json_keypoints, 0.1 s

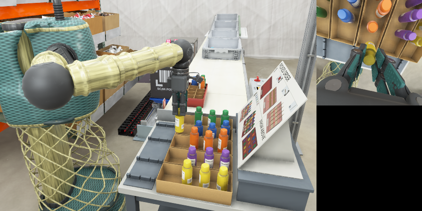R 602 -369 208, 0 0 -100, -27 -96 0, 23. Base. Camera 522 -1269 631, -1 91 -41, 100 0 -2
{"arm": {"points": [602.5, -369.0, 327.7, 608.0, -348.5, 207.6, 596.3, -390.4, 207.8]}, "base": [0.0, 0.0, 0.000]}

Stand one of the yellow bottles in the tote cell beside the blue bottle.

{"arm": {"points": [615.8, -315.3, 328.7, 618.5, -305.3, 208.7, 613.1, -324.6, 208.6]}}
